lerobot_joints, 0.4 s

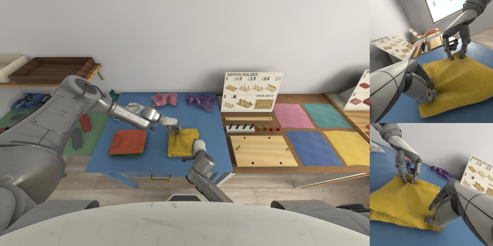R joints -8 10 -48 108 -33 -61 67, 448 -49 805, 18 19 -96, 97 -17 15, 7, tips 16 35 135, 16 68 136, 7 47 80, -11 44 71. L joints 73 35 -129 80 34 24 48, 560 61 803, -18 -19 -97, -20 97 -15, 0, tips 17 -40 134, 17 -64 135, 7 -47 79, -11 -43 70. Torso joints 840. Base. Head 0 54. Camera 127 1 1529, 59 0 -81, 0 -100 0
{"right_j1.pos": -8.2, "right_j2.pos": 10.4, "right_j3.pos": -47.8, "right_j4.pos": 108.1, "right_j5.pos": -33.4, "right_j6.pos": -61.3, "right_j7.pos": 67.5, "right_grip.pos": 7, "right_thumb_x.pos": 15.9, "right_thumb_y.pos": 34.5, "right_thumb_z.pos": 134.7, "right_index_x.pos": 16.4, "right_index_y.pos": 67.7, "right_index_z.pos": 135.7, "right_middle_x.pos": 7.0, "right_middle_y.pos": 47.3, "right_middle_z.pos": 80.2, "right_ring_x.pos": -10.7, "right_ring_y.pos": 43.5, "right_ring_z.pos": 71.1, "left_j1.pos": 72.7, "left_j2.pos": 35.0, "left_j3.pos": -128.5, "left_j4.pos": 80.3, "left_j5.pos": 34.1, "left_j6.pos": 23.6, "left_j7.pos": 47.8, "left_grip.pos": 0, "left_thumb_x.pos": 16.8, "left_thumb_y.pos": -39.9, "left_thumb_z.pos": 133.7, "left_index_x.pos": 17.1, "left_index_y.pos": -64.5, "left_index_z.pos": 134.7, "left_middle_x.pos": 7.0, "left_middle_y.pos": -47.0, "left_middle_z.pos": 78.7, "left_ring_x.pos": -10.8, "left_ring_y.pos": -43.5, "left_ring_z.pos": 69.5, "t1.pos": 840.2, "forward.pos": 0.0, "left.pos": 0.0, "turn_left.pos": 0.0, "pan.pos": 0.1, "tilt.pos": 54.0}

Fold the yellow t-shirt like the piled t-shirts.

{"right_j1.pos": -7.3, "right_j2.pos": 11.4, "right_j3.pos": -48.7, "right_j4.pos": 109.6, "right_j5.pos": -32.7, "right_j6.pos": -63.6, "right_j7.pos": 67.8, "right_grip.pos": 12, "right_thumb_x.pos": 14.8, "right_thumb_y.pos": 28.8, "right_thumb_z.pos": 135.0, "right_index_x.pos": 16.2, "right_index_y.pos": 68.4, "right_index_z.pos": 135.7, "right_middle_x.pos": 7.0, "right_middle_y.pos": 47.4, "right_middle_z.pos": 79.5, "right_ring_x.pos": -10.7, "right_ring_y.pos": 43.5, "right_ring_z.pos": 70.5, "left_j1.pos": 73.6, "left_j2.pos": 36.0, "left_j3.pos": -128.2, "left_j4.pos": 82.0, "left_j5.pos": 34.0, "left_j6.pos": 22.9, "left_j7.pos": 48.0, "left_grip.pos": 1, "left_thumb_x.pos": 16.8, "left_thumb_y.pos": -37.9, "left_thumb_z.pos": 134.7, "left_index_x.pos": 17.1, "left_index_y.pos": -65.5, "left_index_z.pos": 135.7, "left_middle_x.pos": 6.9, "left_middle_y.pos": -47.1, "left_middle_z.pos": 78.0, "left_ring_x.pos": -10.8, "left_ring_y.pos": -43.5, "left_ring_z.pos": 70.5, "t1.pos": 841.2, "forward.pos": 0.0, "left.pos": 0.0, "turn_left.pos": 0.0, "pan.pos": 0.0, "tilt.pos": 54.0}
